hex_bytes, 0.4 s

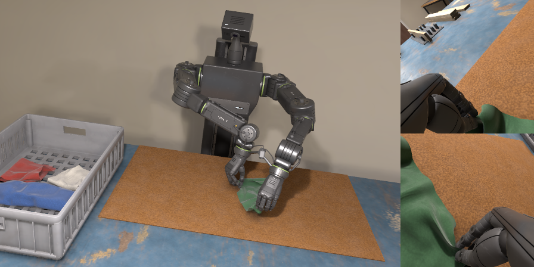R 228 793 1311, 35 94 7, -83 34 -45, 0, tips 13 32 105, 19 42 106, 2 40 106, -11 38 102, -23 39 92. L 274 754 1123, -10 98 15, 45 -9 89, 0, tips 11 -33 104, 17 -43 106, 3 -43 106, -11 -38 103, -23 -40 92. Base. Camera 807, 4 41 91, 99 -10 0

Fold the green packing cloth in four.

8207CF74F7A57EA7A4FFF800800800800800800800800800800800800800800800800800800800800800FFF800800800800800800800800800800800800800800800800800800
